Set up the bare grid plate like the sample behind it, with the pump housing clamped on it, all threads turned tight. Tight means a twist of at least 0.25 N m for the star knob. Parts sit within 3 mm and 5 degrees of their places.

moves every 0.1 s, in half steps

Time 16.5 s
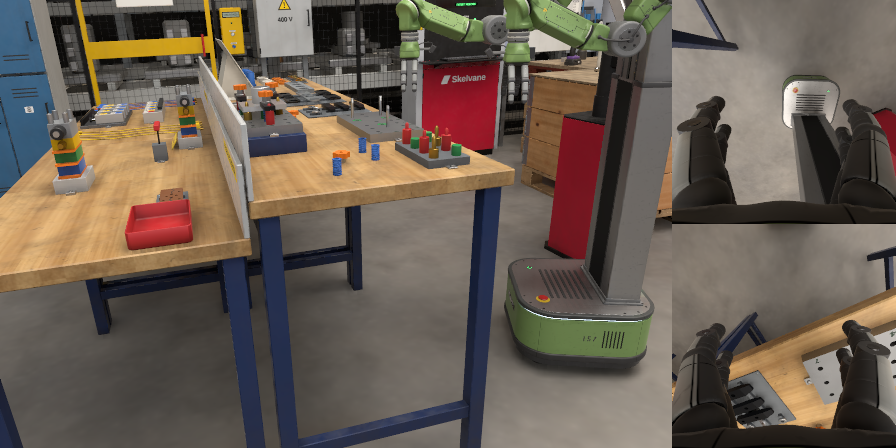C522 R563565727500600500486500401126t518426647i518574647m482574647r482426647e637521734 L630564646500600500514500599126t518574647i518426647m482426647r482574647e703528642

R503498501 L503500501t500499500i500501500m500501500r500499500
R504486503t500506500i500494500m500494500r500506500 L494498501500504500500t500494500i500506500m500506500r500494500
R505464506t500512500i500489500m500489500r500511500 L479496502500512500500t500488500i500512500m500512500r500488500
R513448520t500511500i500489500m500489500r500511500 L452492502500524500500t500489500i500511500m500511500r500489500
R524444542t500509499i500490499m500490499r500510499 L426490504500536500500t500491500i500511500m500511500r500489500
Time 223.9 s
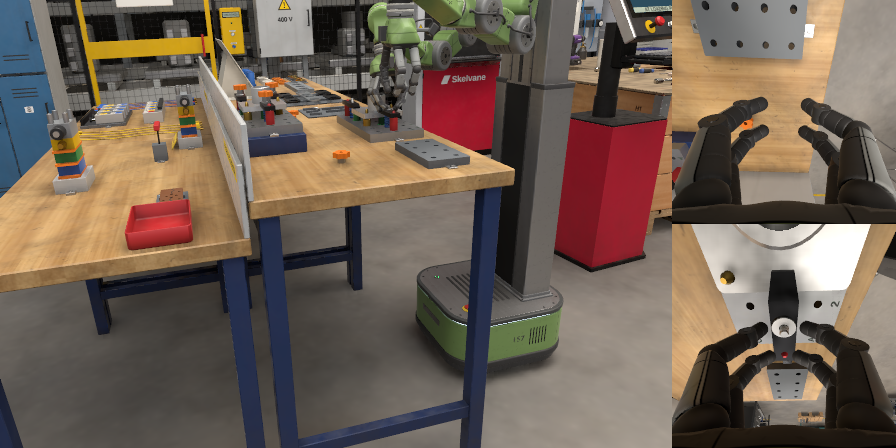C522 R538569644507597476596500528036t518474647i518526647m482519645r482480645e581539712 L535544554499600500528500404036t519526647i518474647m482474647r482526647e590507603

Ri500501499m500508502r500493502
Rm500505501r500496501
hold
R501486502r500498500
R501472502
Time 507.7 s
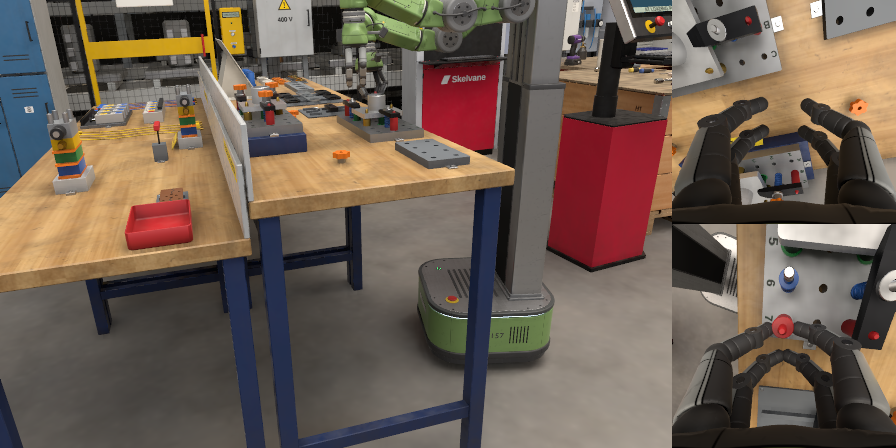C522 R529572716510598482408502461018t518482646i518516646m482504646r482493646e597527745 L512546622500600500502500400036t518526647i518474647m482474647r482526647e584506641

R501508502i503481492
R503506501i503481492
R503506501i503481492
R503508501i503481492
R503508501i503481492
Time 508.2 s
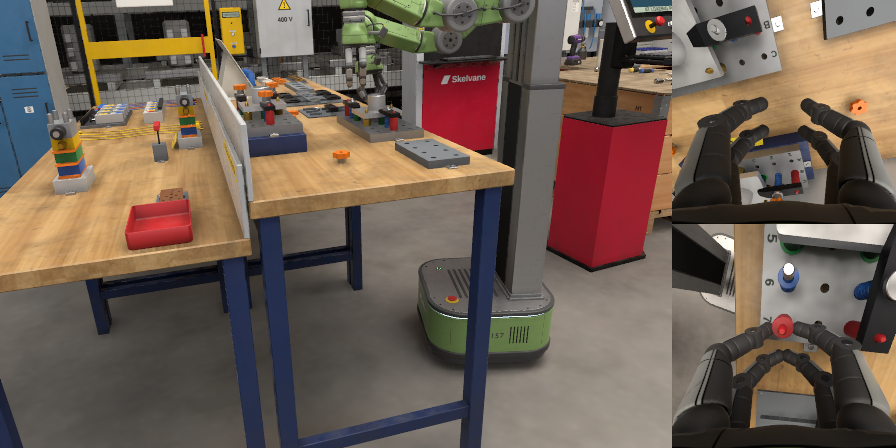C522 R529575716510598481408502461018t518482646i518516646m482504646r482493646e597528745 L512546622500600500502500400036t518526647i518474647m482474647r482526647e584506641

R503506501i503481492
R501506502i503481492
R501508502i503481492
R503508501i503481492
Ri503481492
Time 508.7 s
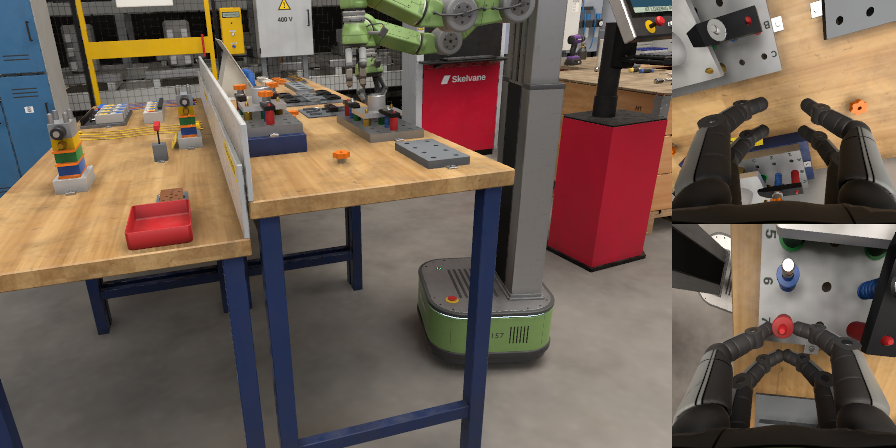C522 R529576716510598481408502461018t519482646i518516646m482504646r482493646e597529745 L512546622500600500502500400036t518526647i518474647m482474647r482526647e584506641

R503498501i503481493
Ri503481493
Ri503481492
Ri503481492
Ri503481492
Ri503481492
Rt500510497i502487495m500486493r500514494
Rt500503499i501496499m500496498r500504498
Rt500499500i500501500m500501500r500499500
Rt500499500i500501500m500501500r500499500
Rt500498500i500502500m500502500r500498500
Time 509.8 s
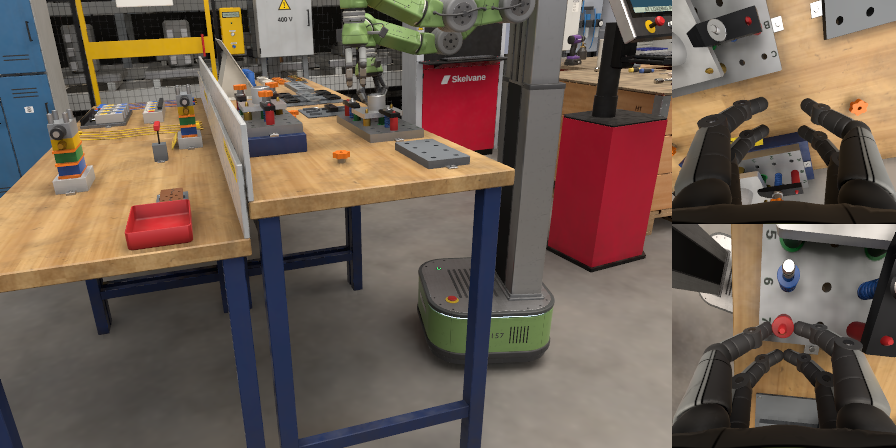C522 R529576716510598481408502461023t519480647i518519646m482506647r482491646e597529745 L512546622500600500502500400036t518526647i518474647m482474647r482526647e584506641

Rt500498500i500502500m500502500r500498500
Rt500494500i500506500m500508500r500492500
Rt500494500i500506500m500515500r500487500
Rt500497500i500504500m500515500r500488500
Rt500501500i500501500
Ri500499500
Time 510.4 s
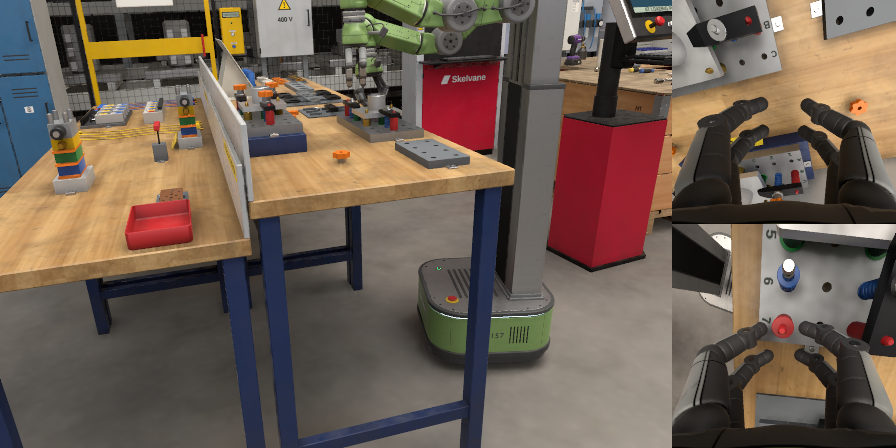C522 R529576716510598481408502461034t519475647i518524646m482521647r482478646e597529745 L512546622500600500502500400036t518526647i518474647m482474647r482526647e584506641

hold
Rt500501500
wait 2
R501474502
R501446502t500497500i500503500m500503500r500497500
R497432508t500496500m500504500r500496500
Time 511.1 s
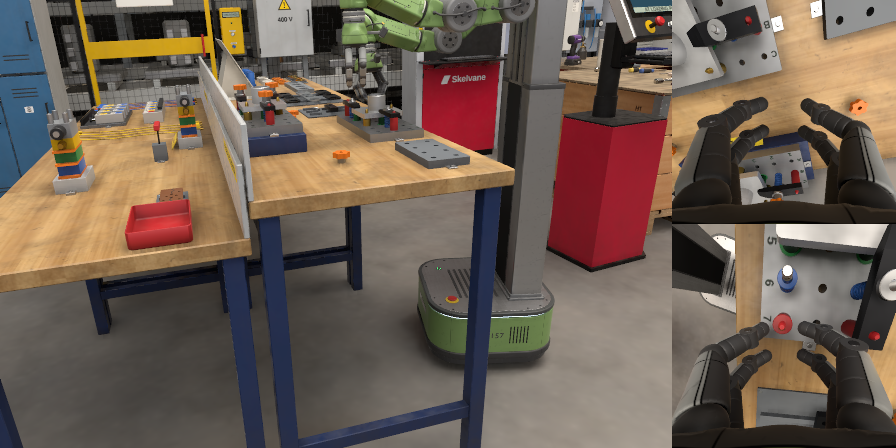C522 R529571717510598481408502461032t519476647i518524646m482524647r482476646e596527745 L512546622500600500502500400036t518526647i518474647m482474647r482526647e584506641

R489436517503502501500t500497500i500503500
R463468546507504501500
R438508577511506503500e456480507
R424528593512506505500e449490510
R421532596513508507500e445496515
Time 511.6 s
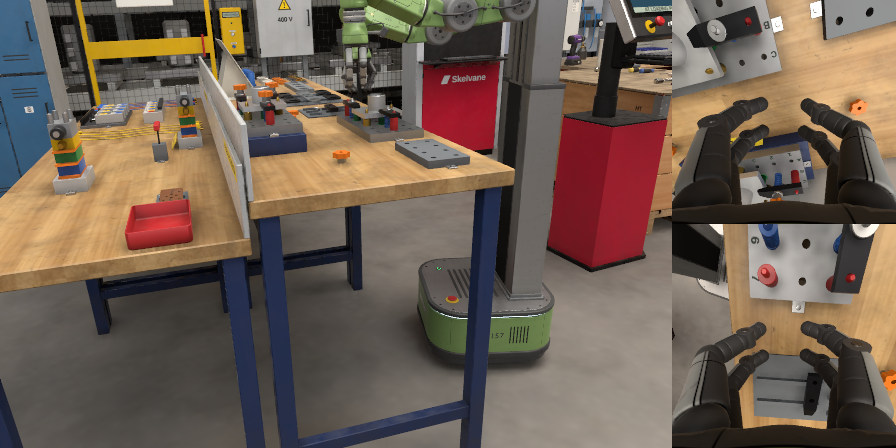C522 R517566731507599487407502464038t519473647i518527646m482527647r482473647e587520746 L512546622500600500502500400036t518526647i518474647m482474647r482526647e584506641

R421532596513508507500e441504517 Le498500501
R423530596513508507500
R426528592513506509500
R429526586513506509500
R450522561510506506500
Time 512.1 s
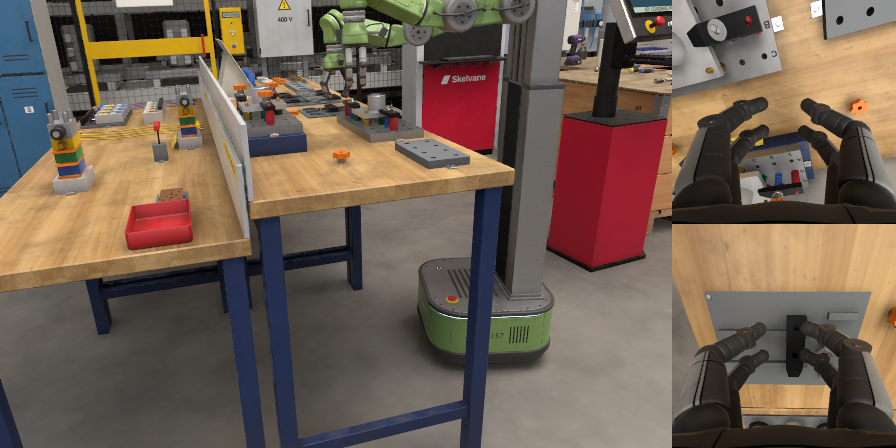C522 R496574756502600497404501470038t519473647i518527646m482527647r482473646e571520751 L512546622500600500502500400036t518526647i518474647m482474647r482526647e584506641

R473516536
R489510517
R494504510502500504500
R496502506
hold
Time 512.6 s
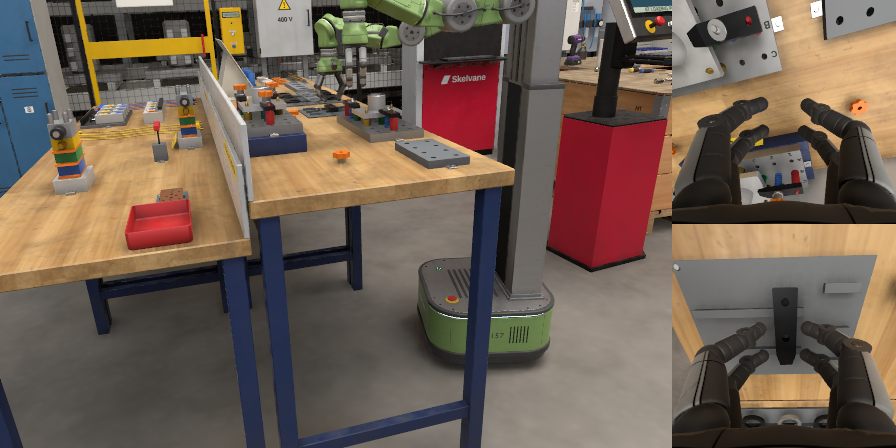C522 R492577761500600500404500472038t519473647i518527646m482527647r482473646e568520753 L512546622500600500502500400036t518526647i518474647m482474647r482526647e584506641

hold
R500500500
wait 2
R503498501
hold
R503500501
R502514499501502502500
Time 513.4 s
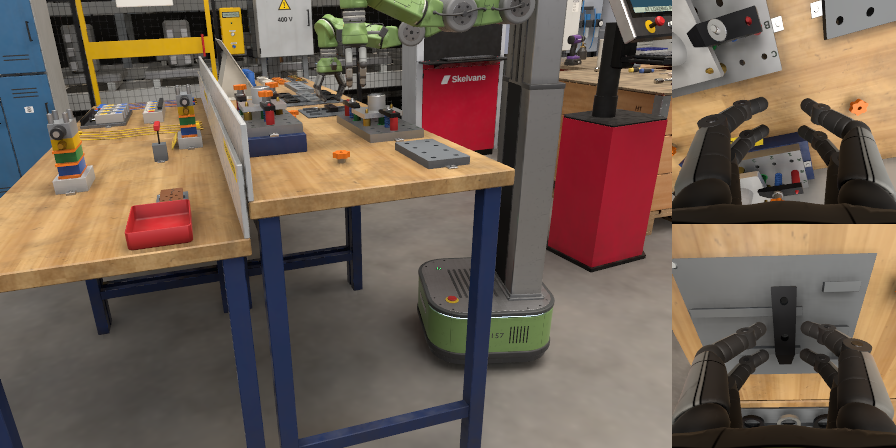C522 R491577762500600500404500472038t519473647i518527646m482527647r482473646e568520753 L512546622500600500502500400036t518526647i518474647m482474647r482526647e584506641

R500528500
R501532502
R503528501t500503500i500497500m500497500r500503500
R503520501t500509500i500492500m500492500r500508500
Rt500503499i500496499m500496499r500504499
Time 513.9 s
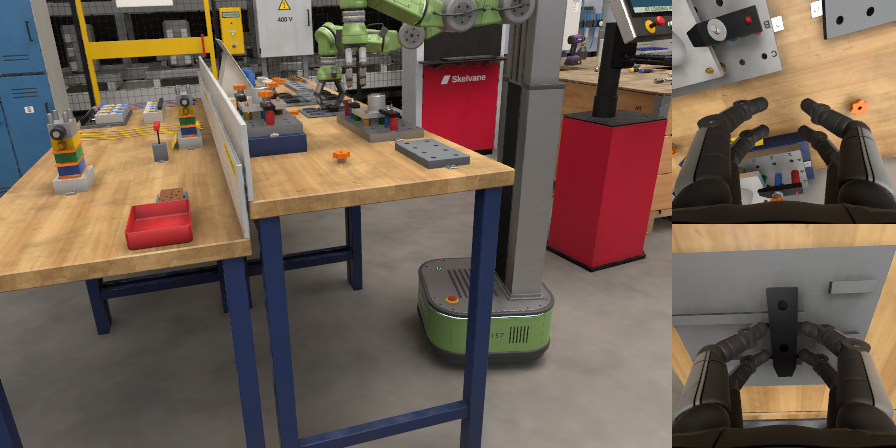C522 R491584762499600500404500473032t519476647i518524646m482524647r482476647e568523753 L512546622500600500502500400036t518526647i518474647m482474647r482526647e584506641

R504504500t500514495i500480493m500480493r500520493
Rt500524489i500466483m500466483r500533483
Rt500530485i500459476m500458476r500541476
Ri500460477m500460477
hold
Rr500540477
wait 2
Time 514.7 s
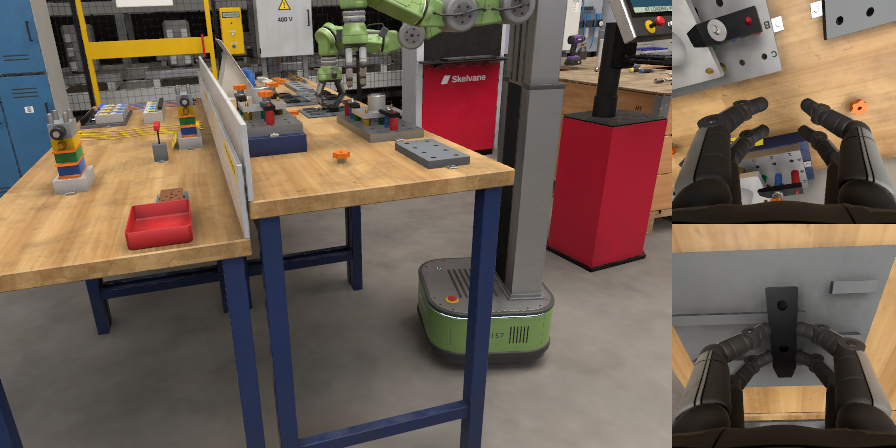C522 R491584762500600500404500473023t519480645i518519645m482519645r482480645e568523753 L512546622500600500502500400036t518526647i518474647m482474647r482526647e584506641

R502484499
R502466499
R502454499
R504454498502496499500
R506460495502490499500
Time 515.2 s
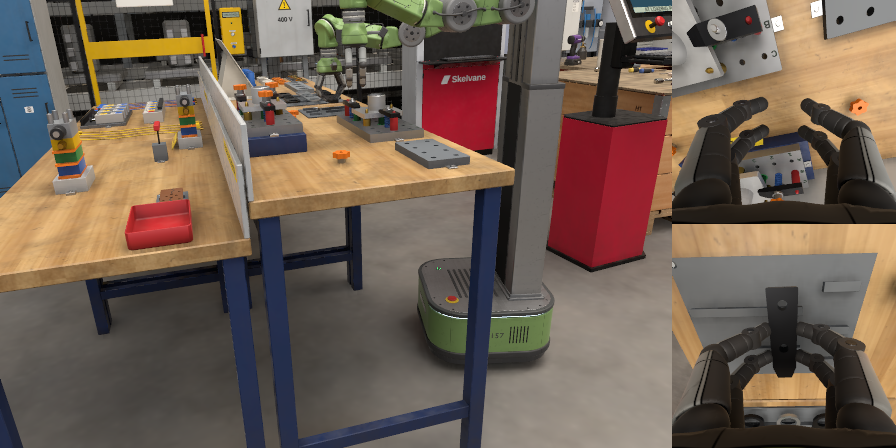C522 R491576761500600501404500471023t519480645i518519645m482519645r482480645e568521753 L512546622500600500502500400036t518526647i518474647m482474647r482526647e584506641

R508468489500484500500
R514480484500476500500
R517488480500468500500
R519492479500464500500
R519490479500464500500
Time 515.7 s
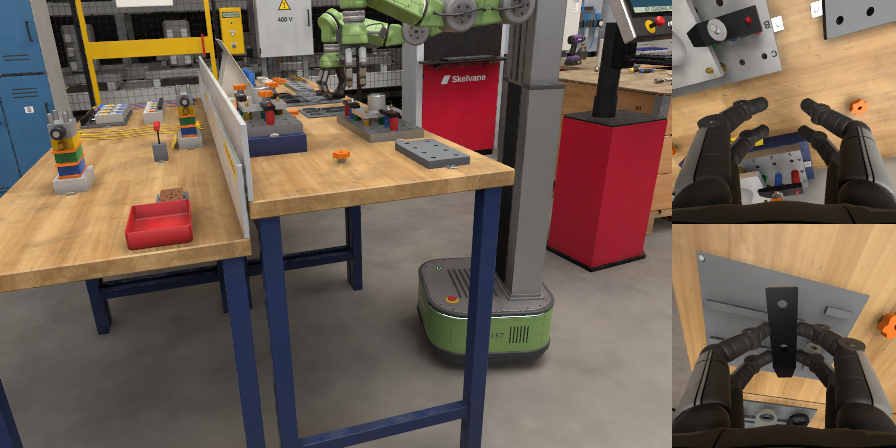C522 R495572757499600501415500447023t519480645i518519645m482519645r482480645e571520751 L512546622500600500502500400036t518526647i518474647m482474647r482526647e584506641

R520492478499464498500
R520492478499462498500
R519492479500462500500
R518492477500464500500
R519492477500464500500
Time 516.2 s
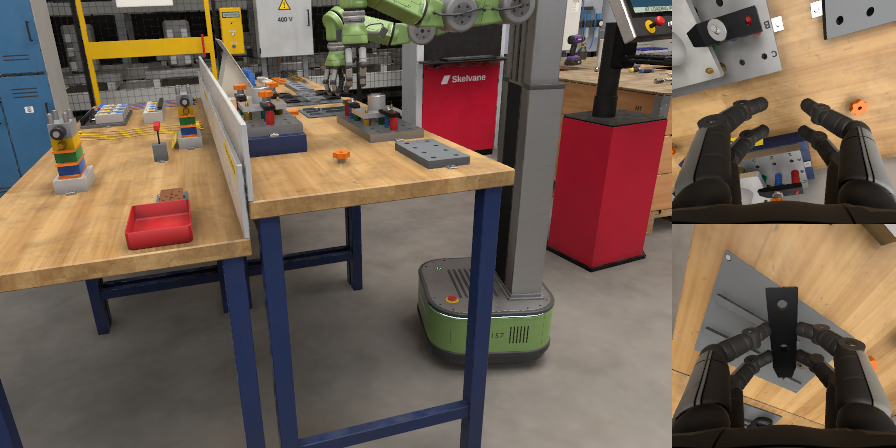C522 R499571751500600501439500421023t519480645i518519645m482519645r482480645e576519749 L512546622500600500502500400036t518526647i518474647m482474647r482526647e584506641

R520492478500464500500
R519492479499464498500
R519492479499464498500
R519492479500464500500
R519492479500462500500
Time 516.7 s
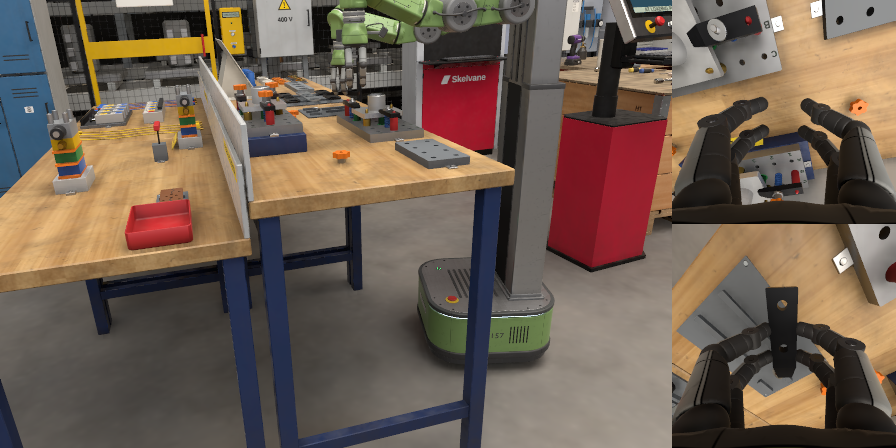C522 R504570745500600500469500405023t519480645i518519645m482519645r482480645e580519747 L512546622500600500502500400036t518526647i518474647m482474647r482526647e584506641

R520492478500462500500
R519492477500464500500
R518492477500464500500
R519492479502464499500
R519492479500464500500
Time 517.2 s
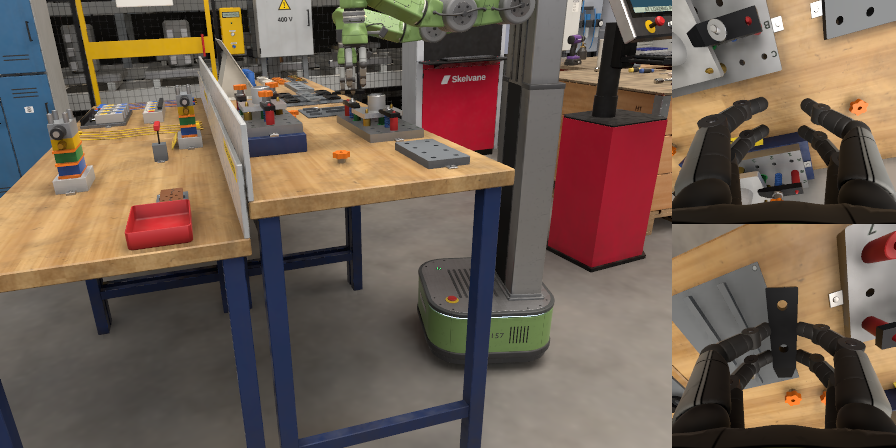C522 R509568739500600501503501400023t519480645i518519645m482519645r482480645e585518745 L512546622500600500502500400036t518526647i518474647m482474647r482526647e584506641

R519492479499464498500
R514494484499472498500
R511496490500482500500
R508496494500490500500
R505496497500494500500
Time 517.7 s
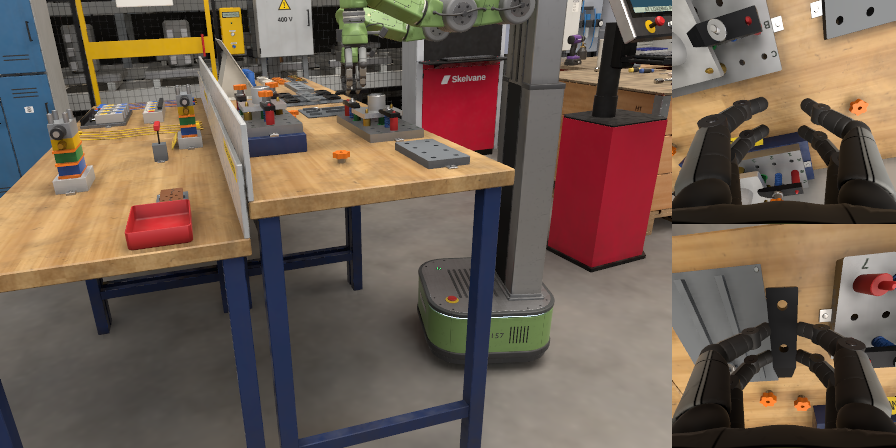C522 R511567736500600501522501402023t519480645i518519645m482519645r482480645e587517745 L512546622500600500502500400036t518526647i518474647m482474647r482526647e584506641

R504496498500496500500
hold
hold
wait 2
R508496494500490500500
R513494486500480500500e507488496
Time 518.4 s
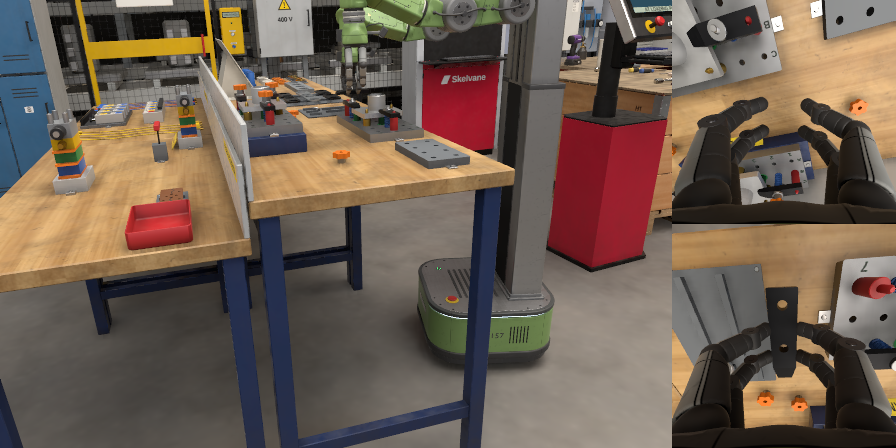C522 R512567735500600501526501403023t519480645i518519645m482519645r482480645e587517745 L512546622500600500502500400036t518526647i518474647m482474647r482526647e584506641

R515492481500474500500
R516492478500472500500
R518492477500472500500
R518490477500470500500
R517492480499470498500
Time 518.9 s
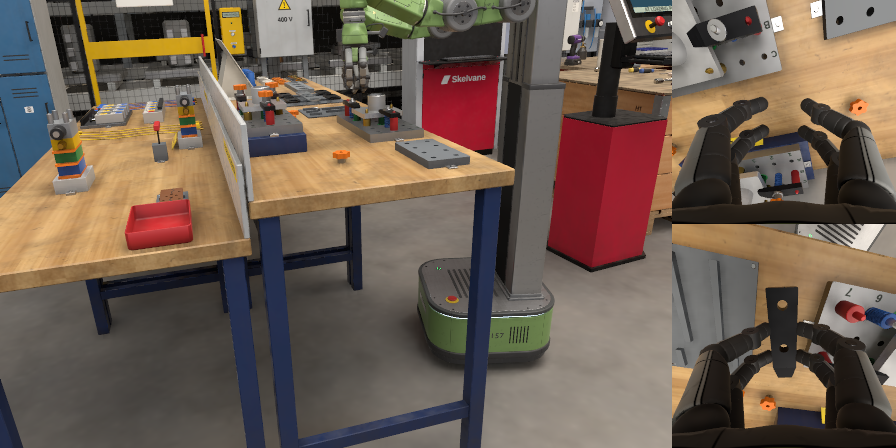C522 R516566729500600501550501413023t519480645i518519645m482519645r482480645e591514744 L512546622500600500502500400036t518526647i518474647m482474647r482526647e584506641

R517492480499472498500
R516492478500472500500e507504496
R516492478498470501500e507506496
R518492477497470499500e508500498
R517490480500472500500e505500497
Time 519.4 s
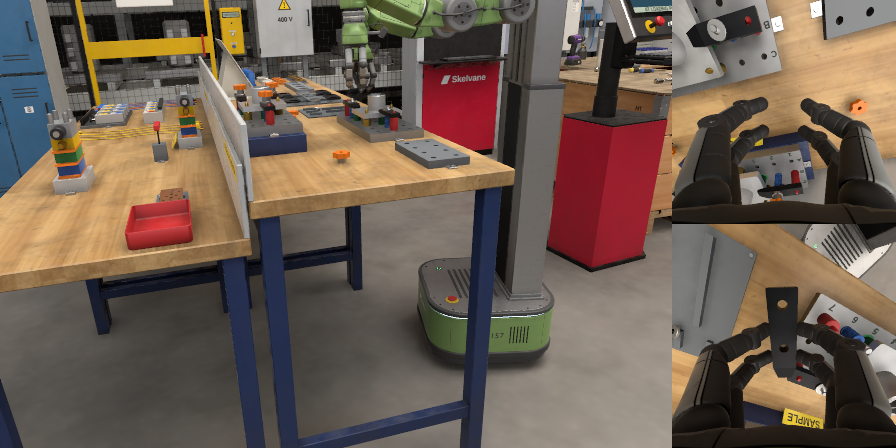C522 R519564723500600500571500430023t519480645i518519645m482519645r482480645e593514743 L512546622500600500502500400036t518526647i518474647m482474647r482526647e584506641

R519492479500472500500e505506497 Le497500499
R519494479500470500500
R516492478500470500500
R516492478500472500500
R516492478500472500500
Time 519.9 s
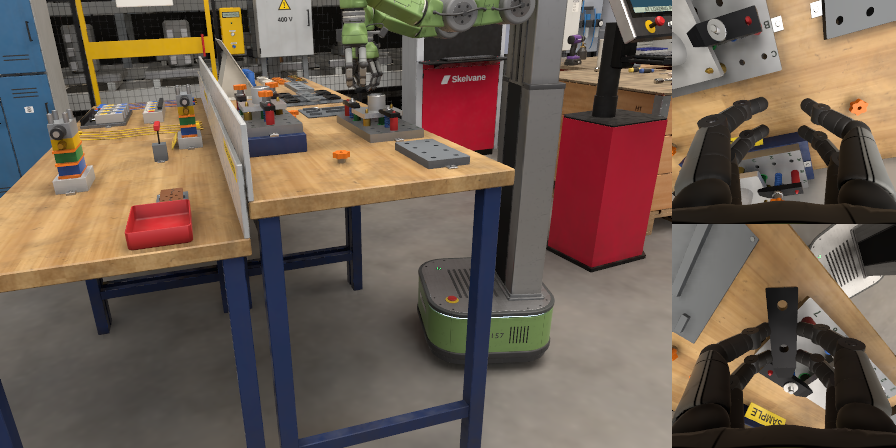C522 R523563718500600500588500452023t519480645i518519645m482519645r482480645e595515742 L512546622500600500502500400036t518526647i518474647m482474647r482526647e584506641

R519492479500470500500
R519492479499470498500
R516492478499470498500
R516492478500472500500
R516490478498472501500
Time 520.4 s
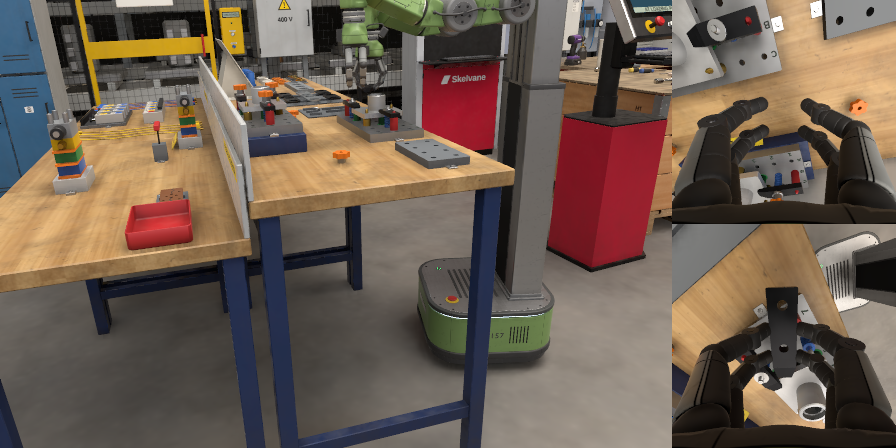C522 R527561711500600500597500478023t519480645i518519645m482519645r482480645e597513742 L512546622500600500502500400036t518526647i518474647m482474647r482526647e584506641

R517492480498470501500
R517492480500470500500
R517492480500472500500
R519492479500472500500
R518492477500470500500
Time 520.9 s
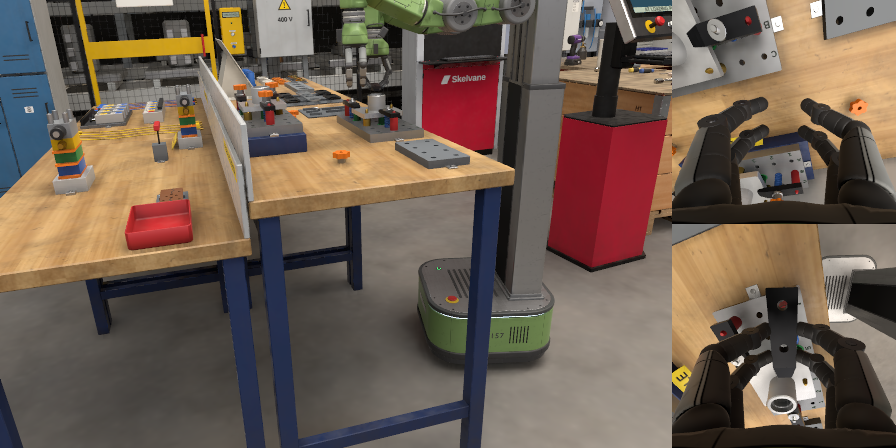C522 R532560706500600500600500505023t519480645i518519645m482519645r482480645e599511741 L512546622500600500502500400036t518526647i518474647m482474647r482526647e584506641

R516492478500470500500
R515496481500472500500
R516500483498476501500
R511510490497486499500
R505516497499494498500
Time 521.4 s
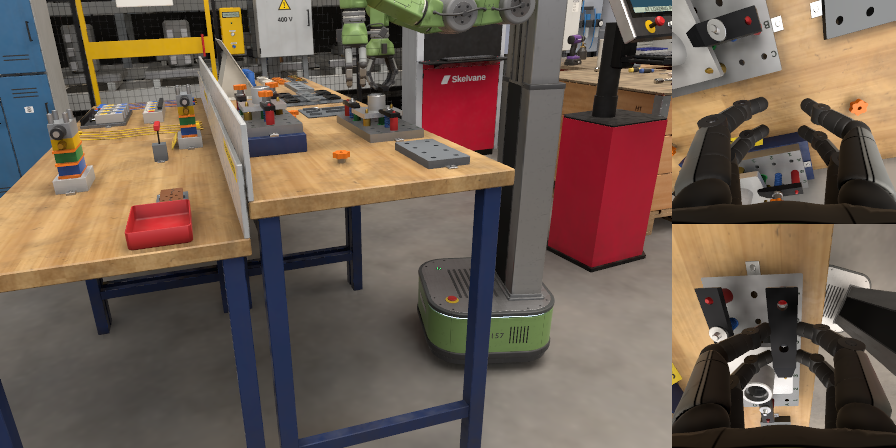C522 R535561701500600500596500527023t519480645i518519645m482519645r482480645e600511741 L512546622500600500502500400036t518526647i518474647m482474647r482526647e584506641

R503514501
R503510501
hold
R503500501
R503500501501500502500
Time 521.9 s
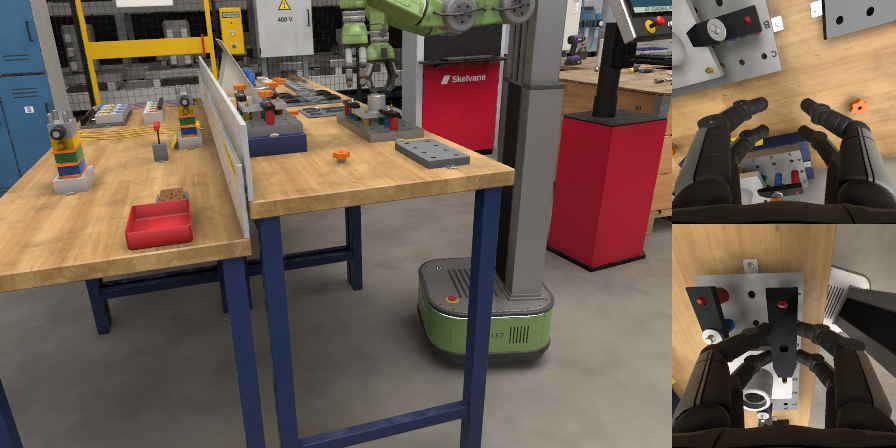C522 R535563701501600500596499528023t519480645i518519645m482519645r482480645e600512741 L512546622500600500502500400036t518526647i518474647m482474647r482526647e584506641

hold
hold
hold
R501500502
R499502503
R499504503e495512498 Le498498501
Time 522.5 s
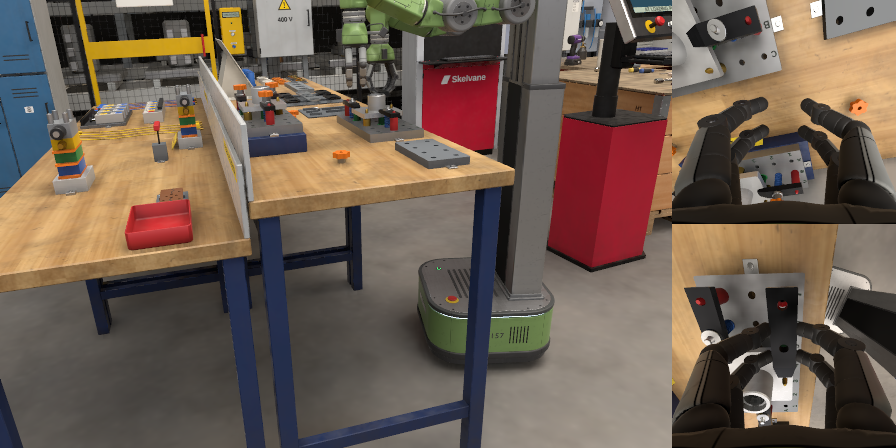C522 R535564701500600500596500528023t519480645i518519645m482519645r482480645e600513741 L512546622500600500502500400036t518526647i518474647m482474647r482526647e584506641

R499506503e495516498 Le500496500
R501506502
R503506501
R503508501
R503508501
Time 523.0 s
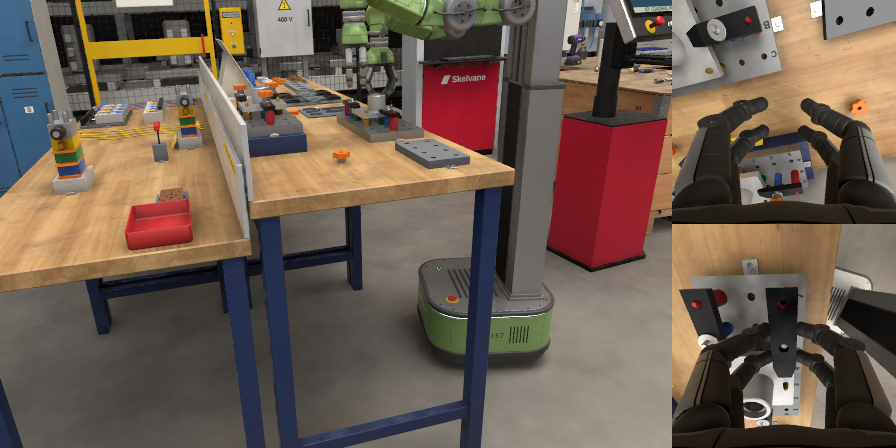C522 R534567701500600500596500528023t519480645i518519645m482519645r482480645e599516741 L512546622500600500502500400036t518526647i518474647m482474647r482526647e584506641

R503508501
R503508501
R503506501
R503506501
R503506501
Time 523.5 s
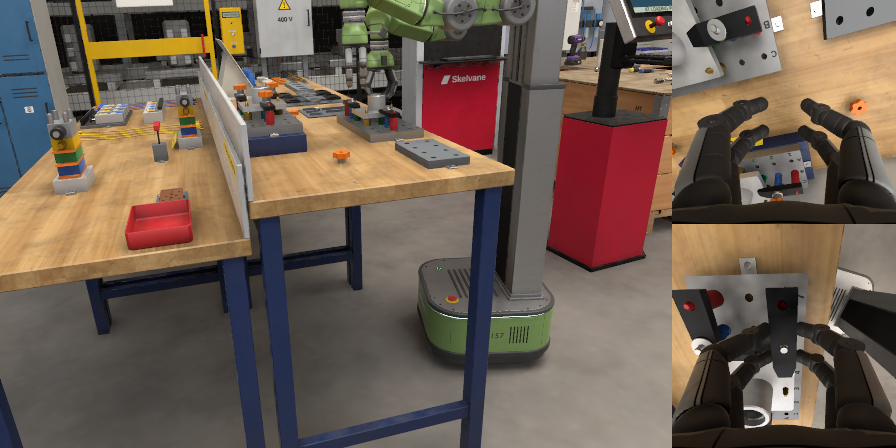C522 R535569701500600500596500528023t519480645i518519645m482519645r482480645e600517741 L512546622500600500502500400036t518526647i518474647m482474647r482526647e584506641

R500506500
R500508500t500515494i500478491m500478491r500522491
R503510501t500499500i500499500m500499500r500501500
R503506501i500501500m500501500r500499500
Rt500499500i500501500m500501500r500499500
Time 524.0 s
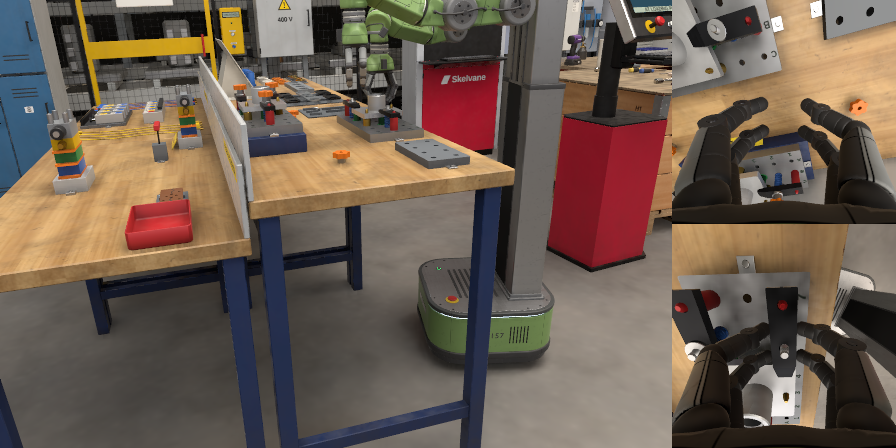C522 R534572701500600500596500528027t519478645i518521646m482521646r482478646e600518741 L512546622500600500502500400036t518526647i518474647m482474647r482526647e584506641

Rt500499500i500501500m500501500r500499500
Rt500498500i500502500m500502500r500498500
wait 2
R502500504t500499500i500503500m500503500r500498500
Rt500498501r500497501
R503500501t500498501i500503501m500503501
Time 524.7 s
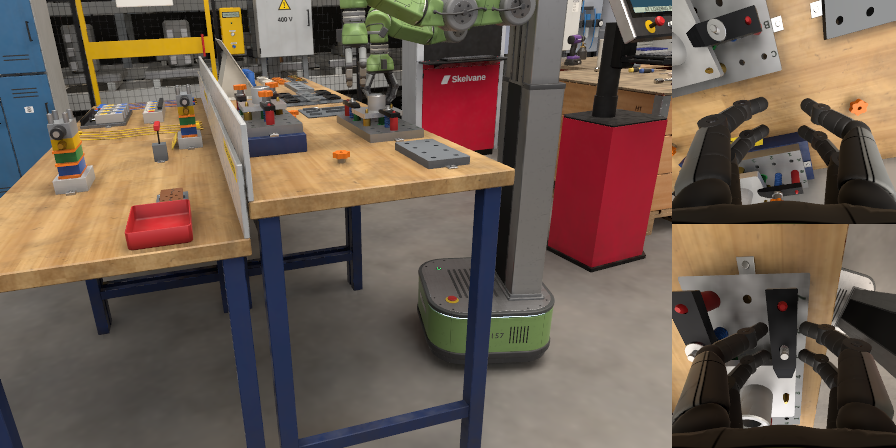C522 R534572701500600500596500528035t519474646i518526646m482526646r482474646e600518741 L512546622500600500502500400036t518526647i518474647m482474647r482526647e584506641

R503486501t500498501
R503460501
R496444509499504498500t500501500i500499500m500499500r500501500
R487440518499508498500t500501500i500499500
R467460541502516499500
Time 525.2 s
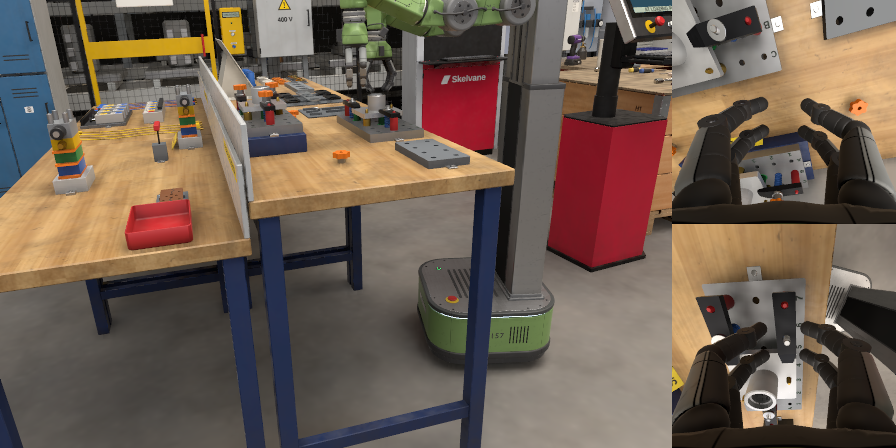C522 R532561703501600500597500524036t519474647i518526647m482526647r482474647e598514741 L512546622500600500502500400036t518526647i518474647m482474647r482526647e584506641

R443494569505526497500
R428518588507534496500
R424524593508536498500
R424524593507536501500
R423522591507536501500
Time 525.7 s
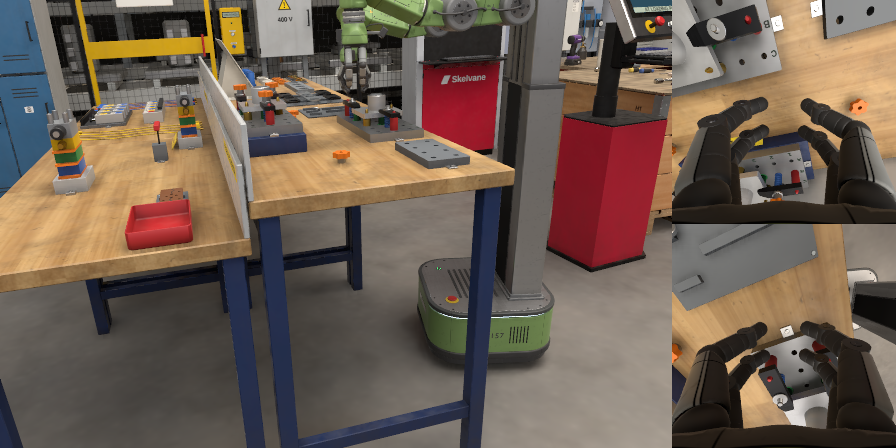C522 R513565727504600505600496492036t519474647i518526647m482526647r482474647e586513741 L512546622500600500502500400036t518526647i518474647m482474647r482526647e584506641

R423522591509536500500
R423522591510536502500
R423524591508536503500
R425524590508536503500
R424522588509536504500
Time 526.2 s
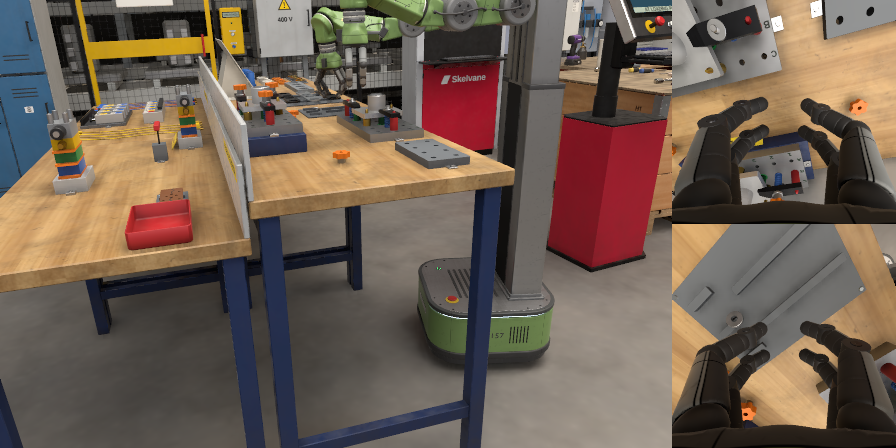C522 R492572751508599510592497460036t519474647i518526647m482526647r482474647e566513746 L512546622500600500502500400036t518526647i518474647m482474647r482526647e584506641

R425522586509534504500
R442522568508526503500
R470520538506516504500
R489518514
R497512504502502504500
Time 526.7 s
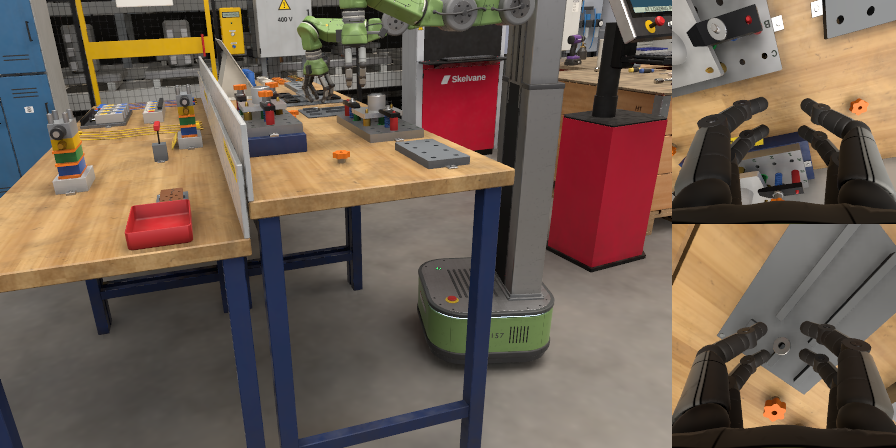C522 R481578763508599513584500445036t519474647i518526647m482526647r482474647e553511751 L512546622500600500502500400036t518526647i518474647m482474647r482526647e584506641

R499506503
R500504500
hold
R500500500
hold
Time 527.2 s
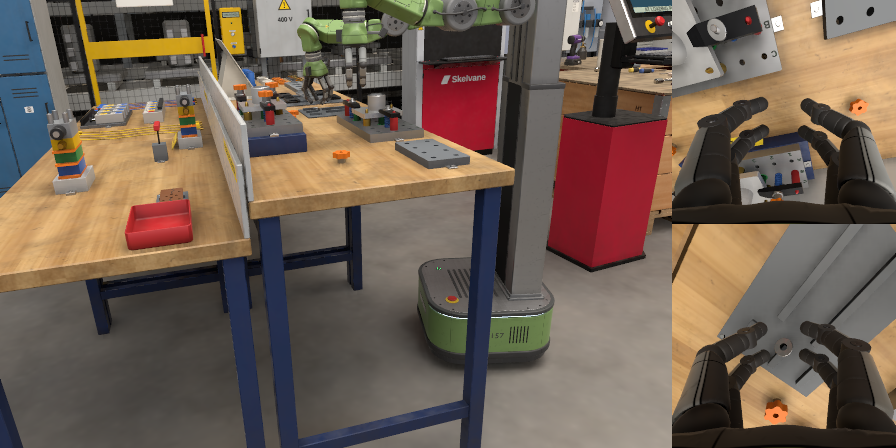C522 R480579763508599514583501445036t519474647i518526647m482526647r482474647e553511751 L512546622500600500502500400036t518526647i518474647m482474647r482526647e584506641

hold
R503498501500502500500
hold
hold
R502504499502504499500
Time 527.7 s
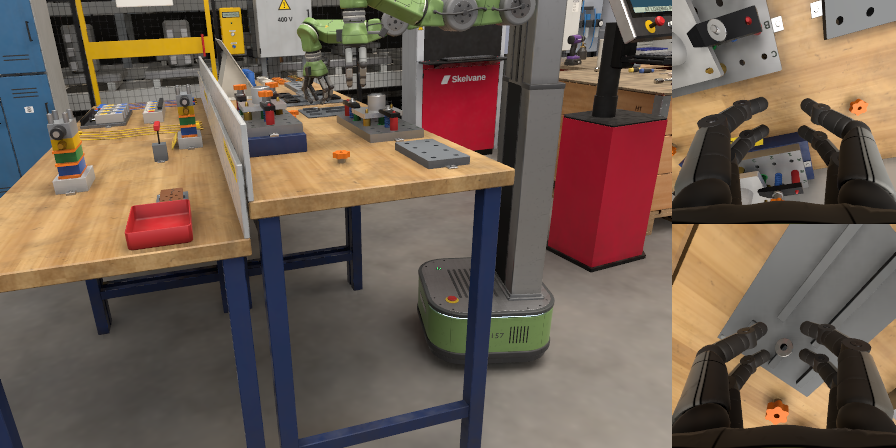C522 R480579763508599514583501444036t519474647i518526647m482526647r482474647e553511751 L512546622500600500502500400036t518526647i518474647m482474647r482526647e584506641

R501510497504508500500
R503514496504512500500
R504514498504512500500
R502514499
R502514499
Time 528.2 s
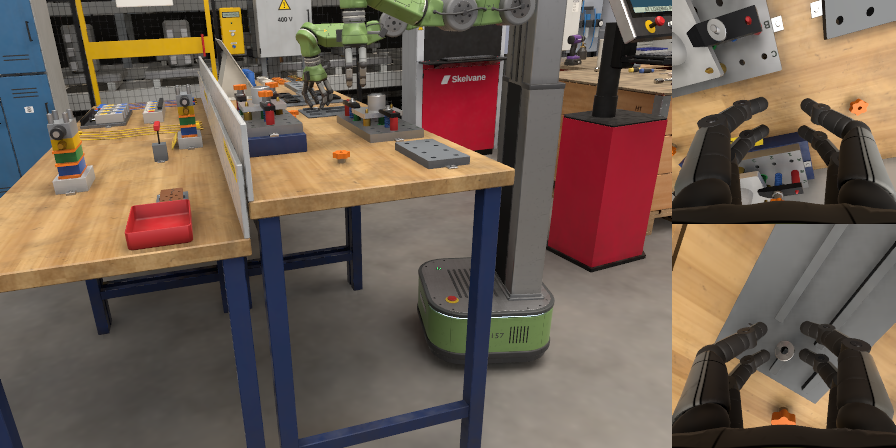C522 R480583763510598516578503438036t519474647i518526647m482526647r482474647e551512750 L512546622500600500502500400036t518526647i518474647m482474647r482526647e584506641

R503516501500502500500
R503514501t500503500i500497500m500497500r500503500
R503508501t500508500i500492500m500491500r500508500
R503502501t500512500i500488500m500488500r500512500
Rt500503500i500497500m500497500r500502500
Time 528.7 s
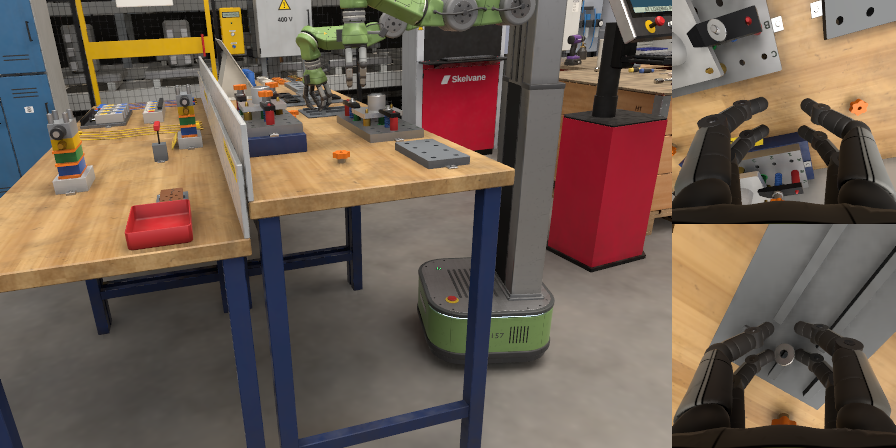C522 R480585763510598516578503437018t519484647i518518647m482518647r482482647e551512750 L512546622500600500502500400036t518526647i518474647m482474647r482526647e584506641

Rt500502499i500495498m500495498r500506498
Rt500506497i500490496m500489496r500511496
Rt500508498
hold
hold
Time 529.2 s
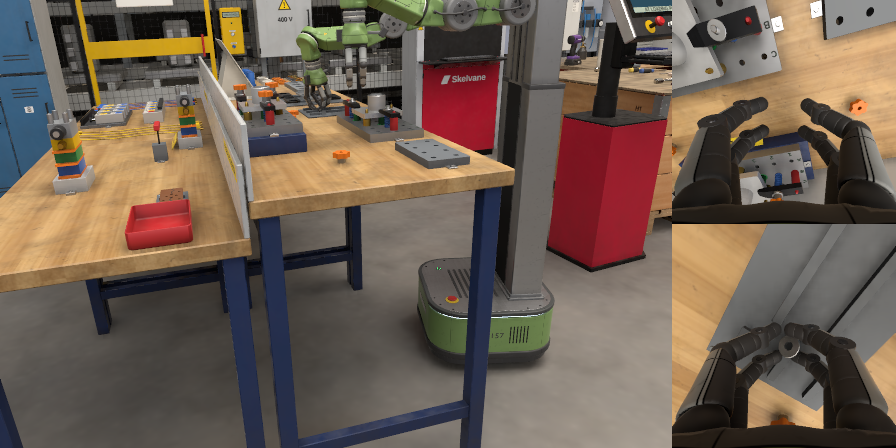C522 R480585763510598516578503437002t519490644i518508643m482515645r482490644e551513750 L512546622500600500502500400036t518526647i518474647m482474647r482526647e584506641

Ri500499500
hold
Rr500503499
hold
R501490502
R500480500
R500474500t500502500i500498500m500491498r500505499
